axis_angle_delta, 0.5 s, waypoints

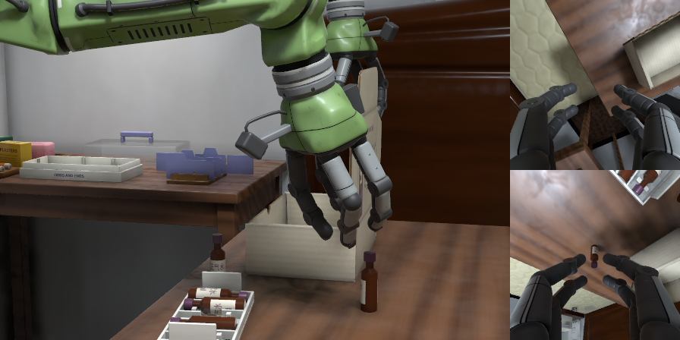R 533 -23 99, 24 24 -94, -71 71 0, 23, tips 18 -20 147, 18 19 146, -18 19 146, -18 -20 146. L 468 432 170, 10 -5 -99, -49 -87 0, 52, tips 18 34 147, 18 -34 147, -18 -34 146, -18 34 147. Base. Camera 661 -846 286, -26 95 -16, 96 27 0

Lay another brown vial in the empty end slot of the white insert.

right position: 0.6 0.3 -2.8; rotation: 0.73 -0.26 0.64 0.7; gripper: 2.4; thumb: 0.0 0.0 0.0; index: 0.0 0.0 0.0; middle: 0.0 0.0 0.0; ring: 0.0 0.0 0.0
left position: 0.0 0.0 0.0; gripper: 5.2; thumb: 0.0 0.0 0.0; index: 0.0 0.0 0.0; middle: 0.0 -0.1 0.0; ring: 0.0 0.1 0.0
base: 0.0 0.0 0.0
